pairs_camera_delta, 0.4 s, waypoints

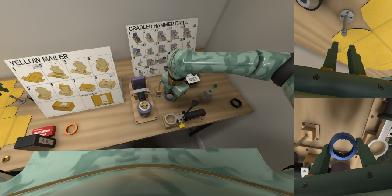R 113 -11 526, 1 51 86, 60 69 -41, 50. L -745 -32 545, -28 20 94, -73 59 -34, 20. Base. Camera 556, 0 -51 -86

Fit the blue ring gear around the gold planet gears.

R: position x=-99 y=+13 z=-50 rotation rx=+0.1 ry=+8.9 rz=+15.1 grip=-10 | L: position x=+0 y=+0 z=+0 | base forward=+0 left=+0 turn_left=+0.0
